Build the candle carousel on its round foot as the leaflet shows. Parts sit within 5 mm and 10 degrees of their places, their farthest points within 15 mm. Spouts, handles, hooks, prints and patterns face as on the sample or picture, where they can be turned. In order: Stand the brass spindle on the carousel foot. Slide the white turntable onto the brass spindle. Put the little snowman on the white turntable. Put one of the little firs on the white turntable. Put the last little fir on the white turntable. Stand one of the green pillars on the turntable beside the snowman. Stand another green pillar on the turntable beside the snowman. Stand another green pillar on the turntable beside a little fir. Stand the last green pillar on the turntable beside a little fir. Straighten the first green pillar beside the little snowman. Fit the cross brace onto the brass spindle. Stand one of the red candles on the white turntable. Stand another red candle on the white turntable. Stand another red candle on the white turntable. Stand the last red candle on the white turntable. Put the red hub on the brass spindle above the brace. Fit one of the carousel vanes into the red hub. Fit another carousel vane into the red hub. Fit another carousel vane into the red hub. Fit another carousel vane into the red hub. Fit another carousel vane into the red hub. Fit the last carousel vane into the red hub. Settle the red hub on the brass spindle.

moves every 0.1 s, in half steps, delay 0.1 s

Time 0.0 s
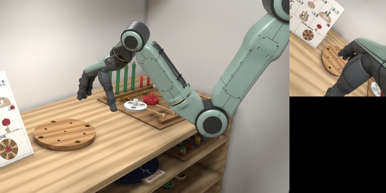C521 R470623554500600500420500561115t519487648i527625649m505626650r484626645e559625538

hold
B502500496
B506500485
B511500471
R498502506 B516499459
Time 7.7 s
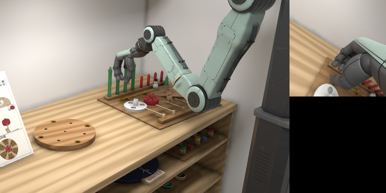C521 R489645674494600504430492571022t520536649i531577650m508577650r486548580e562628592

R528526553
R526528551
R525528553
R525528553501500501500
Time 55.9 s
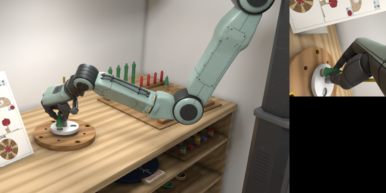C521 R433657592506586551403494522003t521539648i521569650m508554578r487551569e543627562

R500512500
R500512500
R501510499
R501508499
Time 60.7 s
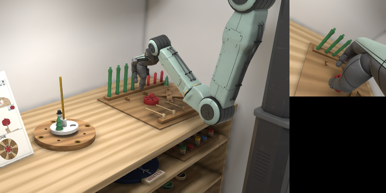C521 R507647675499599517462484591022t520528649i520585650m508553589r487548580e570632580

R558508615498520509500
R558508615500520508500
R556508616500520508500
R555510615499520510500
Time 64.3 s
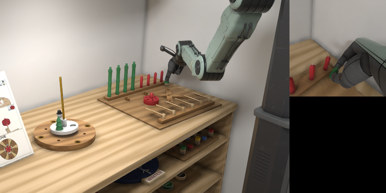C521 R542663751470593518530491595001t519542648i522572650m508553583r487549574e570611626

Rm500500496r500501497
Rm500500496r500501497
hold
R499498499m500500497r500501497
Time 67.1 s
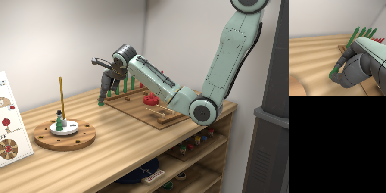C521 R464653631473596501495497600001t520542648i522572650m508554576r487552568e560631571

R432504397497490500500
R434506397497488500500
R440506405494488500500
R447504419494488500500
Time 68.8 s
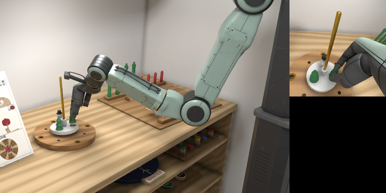C521 R444657600474596494479500598001t520542648i522572650m508554576r487552568e551629566

R500510500
R501510501
R501510501
R500508500
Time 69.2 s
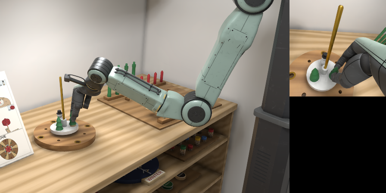C521 R445659600474596494479500598001t520542648i522572650m508554576r487552568e552630566

hold
hold
hold
Rt502508498i501492498
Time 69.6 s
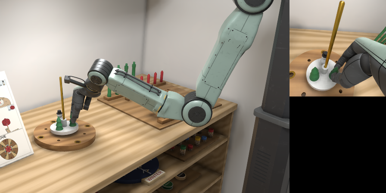C521 R445660600474596494479500598001t520542648i522572650m508554576r487552568e552630566

Rt500502499i500498499
Rt500499500i500501500
hold
Rt500499500i500501500
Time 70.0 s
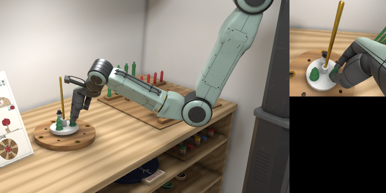C521 R445660600474596494479500598004t520540648i522574650m508554576r487552568e552630566

Ri500501500
Rt500497500i500503500
Rt500492500i499507500m500500502r500498504
Rt500489500i498510500m500498508r500499506
Rt500490500i498509500m500500507r500499506
Ri499505500m500500504r500499506
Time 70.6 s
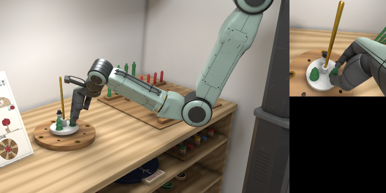C521 R445660600474596494479500598017t520531648i520583650m508553581r487551572e552630566

Rt500497500m500500503r500498505
Rm500500503r500498504
hold
Rm499500503
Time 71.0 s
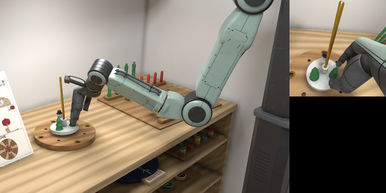C521 R445660600474596494479500598023t519527648i520586650m508553586r487548579e552630566

Rr500500501
Rm500500502
Rm500500502
R500496500
R501484501
R503472506500496500500
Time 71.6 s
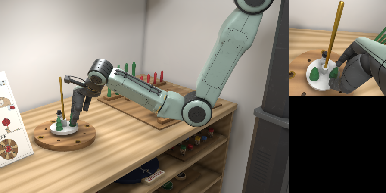C521 R445659600474596495479500598023t519527648i520586650m508552589r487548580e552630566

R507472520503486497500
R510478536505476494500
R512484546504478493500
R512486543503486497500
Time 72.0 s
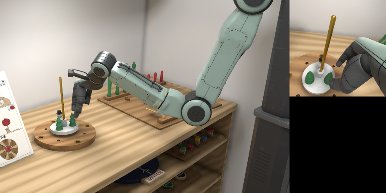C521 R446653605477597494467498594023t520527648i520586650m508552589r487548580e552630569

R507492525501494499500
hold
hold
hold
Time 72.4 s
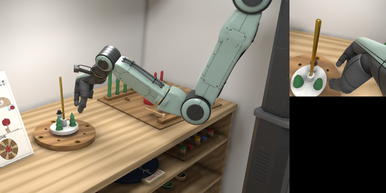C521 R448652610479598493463498593023t520527648i520586650m508552589r487548580e553630570

hold
Rt500495501i501506501m500500506
Rt500482502i501518502m499506527
Rt500469501i508531501m498533552
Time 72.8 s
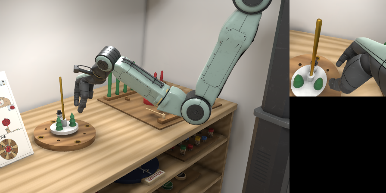C521 R448652610479598493463498593028t519524649i520590651m508552594r487548580e553630569

Rt500468498i509529498m499557549
Rt500478497i507519497m500565529
Ri504508498m503535508
Ri502503499m502519500
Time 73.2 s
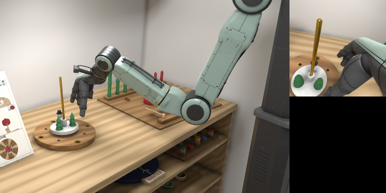C521 R448652610479598494463498593112t519488648i529624650m506615650r487548580e553630569

hold
hold
R502496507503496500500t500507501i500499500m500495500
R504492520506490500500t500511501i500497499m500490500
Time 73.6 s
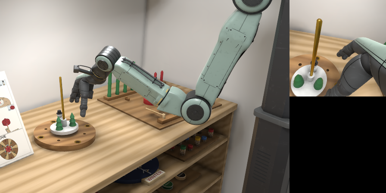C521 R448652610479598494463498593115t519487647i530621650m508625649r487548580e553630570

R510486542507486498500t500512501i500495499m500488500
R519480566507484498500t500511500i501492499m500489500
R522472588506484497500t500511500i501491499m500490500
R526468605505484494500t500511500i500490500m500490500
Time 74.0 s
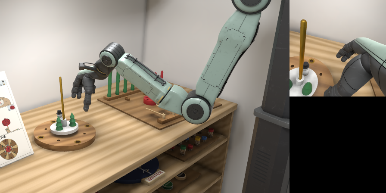C521 R451648621481598496453494588089t520503649i531613650m508611650r487548580e553630574

R526466611505484494500t500511500i500490500m500490500
R529468610506484497500t500511500i500490500m500489500
R529466611506484497500t500510500i500490500m500489500
R529466611505486494500t500510500i500490500m500489500
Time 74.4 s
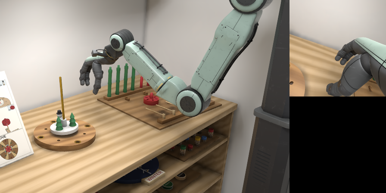C521 R457641646485599498441493581062t520517649i531599650m508597650r487548580e550626586

R530468609505486494500t500509500i500489500m500490500
R530470609505484494500t500502500i500494500m500495500
R530472609504482493500t500502500i500495500m500496500
R530474609505480491500t500498500i500499500m501500500
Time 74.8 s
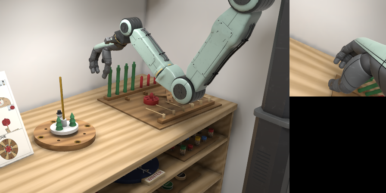C521 R464634671490600499431494572043t520525649i531588650m508586650r487548580e546620601

R531482599505478491500t500503500i500498500m500498500r500500499
R529492584507480493500t500501500m500499500r499500500
R521506557507484498500r500500501
R513514531507488501500t500506499i500497499m500497499r500500499
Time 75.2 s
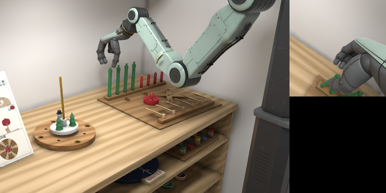C521 R470631692496600502420496560040t520526649i531586650m508585650r486548579e546613614

R506512511t500501500i500499500m500500501r501500500
Rt500503500i500499500m500499500
Rt500499500m500502500r500500501
Rt500499500m500501500
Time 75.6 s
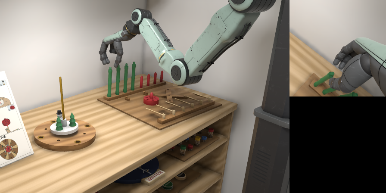C521 R472633694495600504418494557036t520529649i531585650m508584650r487548580e547613614

R500502500t500501500m500498500
R500510500t500504500i500496500m500496500
R501522499m500495500
R500536500t500504500i500496500m500495500
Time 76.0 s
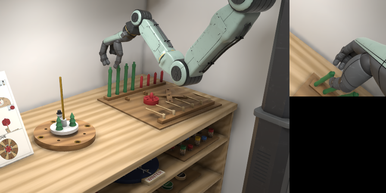C521 R472636694495600504418494557030t520531648i531581650m508581650r487548580e547614613

R500544500t500503500i500496500m500495500
R500540500t500503500i500496500m500495500
R500532500t500503500i500496500m500495500
R500522500t500504500i500496500m500495500
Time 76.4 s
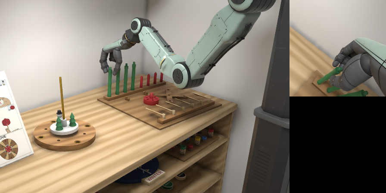C521 R472644694495600504418494557021t520535648i531577650m508574650r487548580e548615612

R500512500i500496500m500495500
R500506500t500504500i500496500m500495500
Rt499504500i500496500m500495500
Rt499504500i500496500m500495500
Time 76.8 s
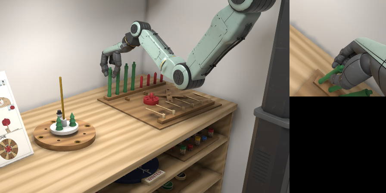C521 R472646694495600504418494557011t520539649i531572650m508568650r487548580e549616611

Rt500499500i500498500m500499500
Rt501508498i499497499m500497498r500500498
Rt502517494i499494497m499494496r500500496
Rt502523492i498491496m499490495
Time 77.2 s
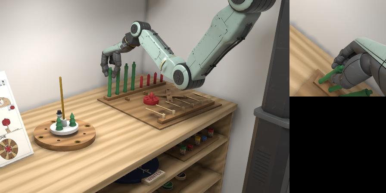C521 R472646694495600504418494557008t520541648i531571650m508566649r487548578e549616611

R500498500i498490496r500500496
R500492500t501513496i498491497m500495498r500500497
R500486500r500500497
R500478500r500501497
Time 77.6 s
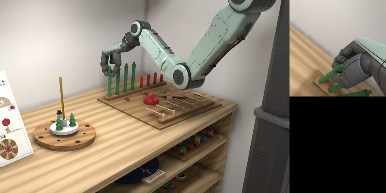C521 R472645694495600504418494557006t520542648i531571650m508564649r487548574e549616611

R500476500r500501497
R500484500
Rt501514495i498490497r500501497
hold
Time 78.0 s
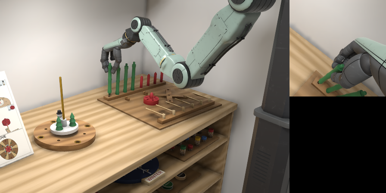C521 R472641694495600504418494557006t520542648i531572650m508564649r487550570e548615612

Rt500515495r500501498
R500498500i498489496r500501498
R498492496500494500500t501516495m500495498r500501499
R495488490500484500500
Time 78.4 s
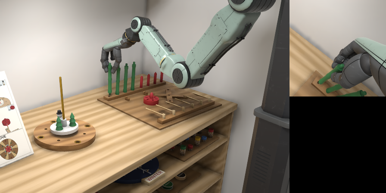C521 R471641694495600504417494556006t520543648i531571650m508564649r487551567e548615612

R488490481499472499500t501517494
R479494464499462499500i498489496
R462496435500458500500t501519494i498488496m500494497
R445498409500458500500t501519493
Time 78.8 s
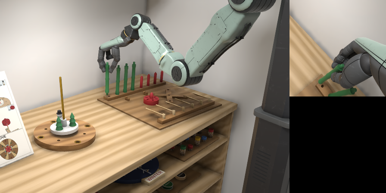C521 R466639685495600503405494532006t520543648i532571650m508565649r487551568e546614613

R439498395500460500500
R437496394499464501500i497487496
R437498394497468500500
R437500394497470500500
